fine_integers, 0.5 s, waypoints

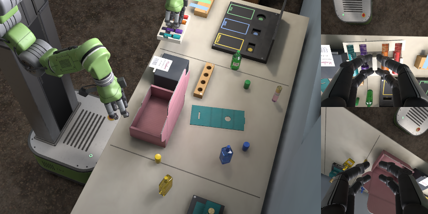R 439 -248 1025, 24 0 -97, -51 85 -13, 20, tips 18 -18 147, 18 18 147, -18 18 147, -18 -18 147. L 438 275 939, 0 0 -100, 0 100 0, 6, tips 19 10 146, 18 -11 146, -18 -8 145, -18 10 145. Base. Camera 812 -846 2094, -20 51 -83, 93 36 0
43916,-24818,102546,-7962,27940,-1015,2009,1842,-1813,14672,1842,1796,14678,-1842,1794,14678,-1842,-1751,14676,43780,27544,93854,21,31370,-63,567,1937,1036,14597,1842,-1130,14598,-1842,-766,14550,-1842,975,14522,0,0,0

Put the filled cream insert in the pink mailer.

43728,-25034,102534,-7945,27899,-936,1997,1842,-1813,14677,1842,1767,14707,-1842,1767,14707,-1842,-1820,14707,43584,27321,94020,15,31355,-12,0,1737,-1065,13397,1942,1969,12698,-1742,1834,12950,-1742,-1727,12922,-3493,-4530,-88
